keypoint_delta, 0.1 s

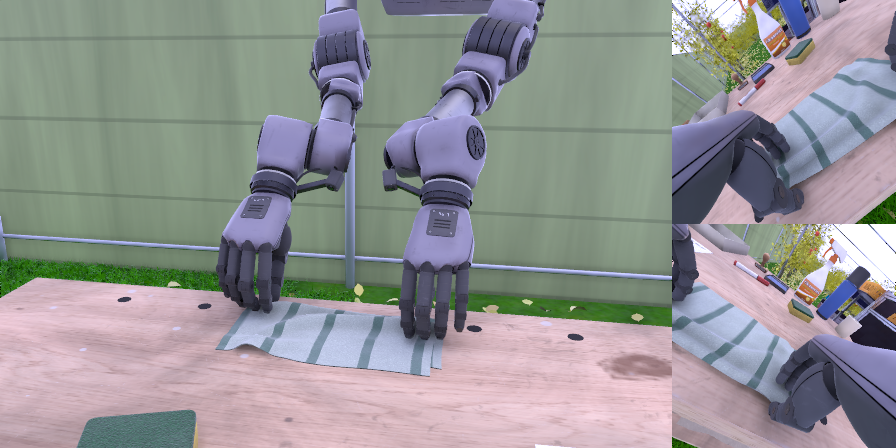R -94 343 793, -1 100 -8, -29 -8 -95, 24, tips 15 27 124, 22 66 125, 5 66 125, -13 67 122, -32 68 110. L 103 341 728, -1 100 1, 30 0 96, 50, tips 15 -14 124, 23 -80 125, 5 -79 125, -14 -80 122, -35 -79 110. Base. Camera 359, 0 29 96, 100 1 0

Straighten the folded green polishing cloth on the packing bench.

R500500500499500496501501504t500501500i500499500m500499500r500498500l501498499 L500500501501500504498500495t500500500i500500500m500499500r500500500l500500500
